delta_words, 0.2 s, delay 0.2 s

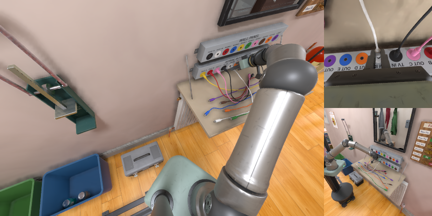R 452 520 612, -22 82 53, -93 0 -38, 12. Camera 1477, 0 85 52, 100 0 0

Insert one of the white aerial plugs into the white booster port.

R left 4 away 9 tipaway 0 close 12
